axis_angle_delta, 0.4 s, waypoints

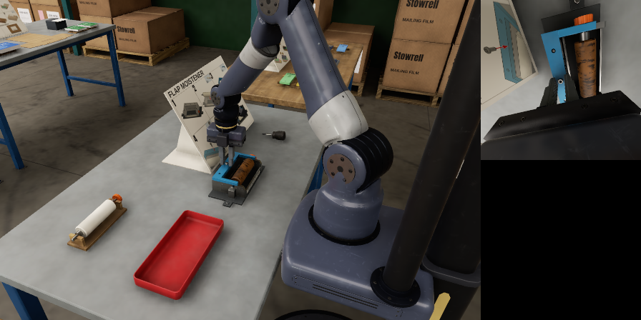R 446 -186 68, 0 0 -100, -99 -11 0, 17. Base. Camera 47 679 684, 32 -78 -54, -92 -38 1

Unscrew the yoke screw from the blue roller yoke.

position: 0.0 0.0 0.0; rotation: -0.01 0.00 -1.00 48.5
base: 0.0 0.0 0.0
